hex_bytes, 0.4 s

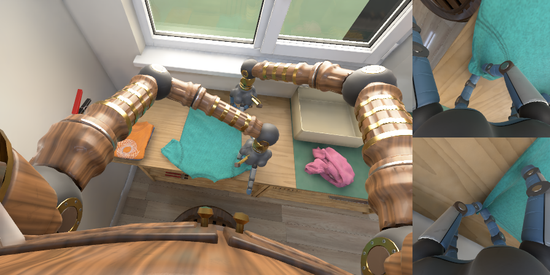R 187 839 625, 0 100 0, -99 0 16, 0, tips 0 -11 179, 116 0 177, 1 8 178, -116 0 177. L 211 851 315, -1 100 1, -99 -1 16, 13, tips 0 15 178, 146 0 157, 0 -17 179, -146 0 157. Base. Camera 1709, 0 88 47, 100 0 0

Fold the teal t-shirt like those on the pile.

800800800800800800FFF8008008008008008008008008008008008007FB82E7FD800800800F5780082A808800800800800849806800800800800800800
